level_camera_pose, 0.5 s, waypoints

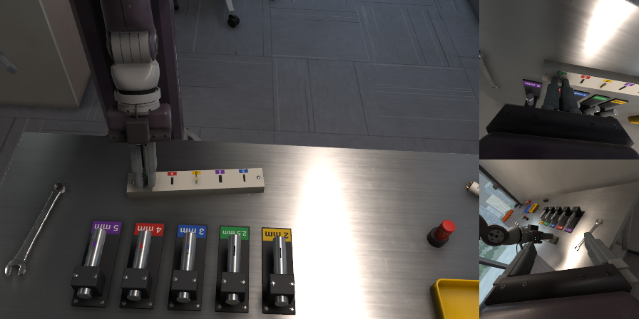R -358 459 454, 74 39 -55, -67 38 -64, 94. L -129 605 405, 4 86 -50, 100 0 8, 9. Camera 1443, 4 80 60, 100 -5 0
R411615363574539445433538436094 L468651351504586450600500508009

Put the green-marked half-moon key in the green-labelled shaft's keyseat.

L468649351504586450600500508000
